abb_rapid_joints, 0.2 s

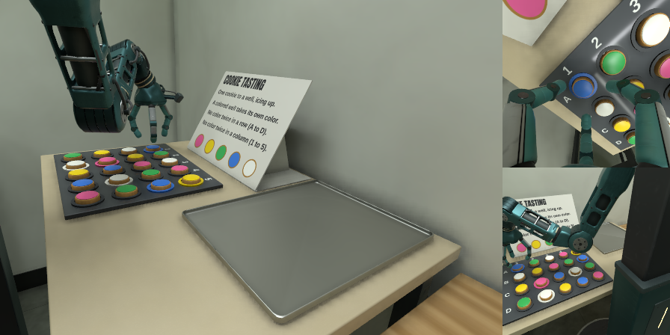R joints -69 20 103 -28 -93 -143, 284 389 68, 0 0 -100, -92 -39 0, 72, tips 0 -44 153, 38 22 153, -38 22 153. Torso joints 710. Base. Camera 91 -558 296, 48 81 -33, 87 -49 5
MoveAbsJ [-69.0,19.7,103.4,-27.6,-92.6,-142.6], vmax, fine, tool0;
g_MoveTo 71.6;
Set_thumb [0.0,-44.5,152.7];
Set_index [37.8,21.8,152.8];
Set_middle [-38.2,22.1,152.9];
Set_torso [710.5];
Set_base [0.0,0.0,0.0];

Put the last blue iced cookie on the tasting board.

MoveAbsJ [-67.5,19.8,113.0,-24.6,-99.0,-151.5], vmax, fine, tool0;
g_MoveTo 82.5;
Set_thumb [0.0,-49.8,152.3];
Set_index [42.0,24.6,152.4];
Set_middle [-42.6,24.4,152.5];
